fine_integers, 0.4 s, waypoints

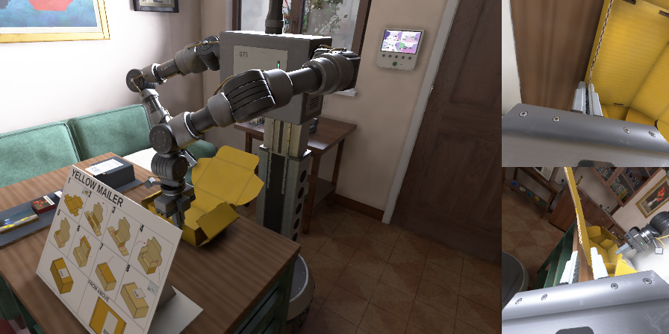R 267 -184 92, 23 96 -18, 62 0 78, 22. L 529 9 55, -8 0 -100, -100 0 8, 3. Base. Camera 997 584 629, -73 -51 -46, -58 81 4
26702,-18380,9202,-9502,-20122,-18227,2151,52874,946,5546,21839,-21845,-847,269,0,0,0

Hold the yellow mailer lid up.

26768,-12660,9202,-9539,-20118,-18188,1451,52863,965,5239,21858,-21781,-792,424,-1,-1,-1
